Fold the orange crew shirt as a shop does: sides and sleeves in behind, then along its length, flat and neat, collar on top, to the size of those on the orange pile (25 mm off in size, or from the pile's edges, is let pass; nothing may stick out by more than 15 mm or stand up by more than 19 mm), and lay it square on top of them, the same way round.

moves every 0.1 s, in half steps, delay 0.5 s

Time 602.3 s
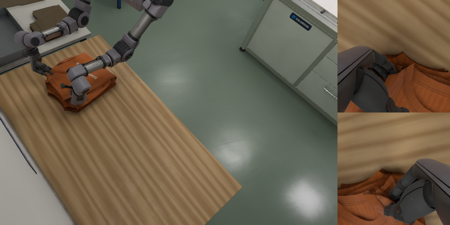C557 R376812495582553478445583493003t515534625i521552626m505552626r489548622l472548609e409766566 L413814468462553576495417556061t515491625i524416626m505414626r486416621l464415609e477768514

R498492502 L504496506
R498494502 L502498504
hold
hold
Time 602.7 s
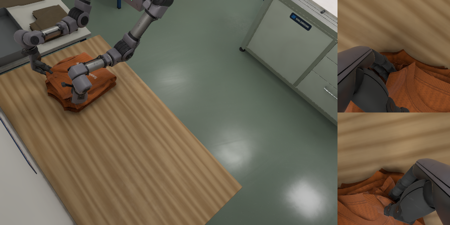C557 R376811496582553478445583493003t515534625i521552626m505552626r489548622l472548609e408766567 L414813469462553576495417556061t515491625i524416626m505415626r486416621l464415609e478768515

L500500500
hold
hold
hold
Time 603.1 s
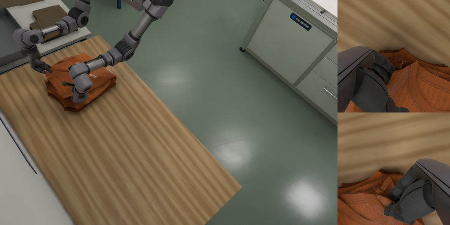C557 R375809496582553478445583493003t515534625i521552626m505552626r489548622l472548609e408766567 L415812470462553576495417556061t515491625i524416626m505415626r486416621l464415609e478769516

R498500498
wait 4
R506504496
R510506490
R512508488
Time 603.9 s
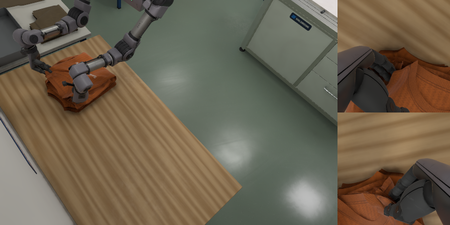C557 R375809496582553478445583493003t515534625i521552626m505552626r489548622l472548609e408766567 L415812470462553576495417556061t515491625i524416626m505415626r486416621l464415609e478769516

R510506490
R510506490
R510508490
R510508490
R510508490
R508510490
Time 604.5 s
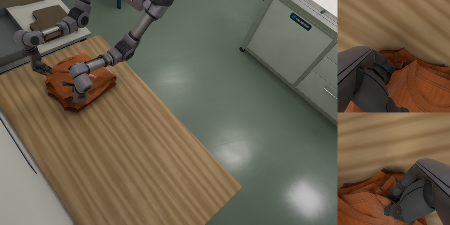C557 R377811494582553478445583493003t515534625i521552626m505552626r489548622l472548609e410766565 L415812470462553576495417556061t515491625i524416626m505415626r486416621l464415609e478769516

R508512492
R506514494r500495498
R504514494
R504514492
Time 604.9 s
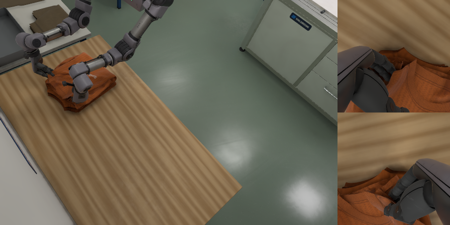C557 R379812492582553478445583493003t515534625i521552626m505552626r489548622l472548609e411765564 L415812470462553576495417556061t515491625i524416626m505415626r486416621l464415609e478769516

R506512492
R506512494
R506512494t505539481
R504508496
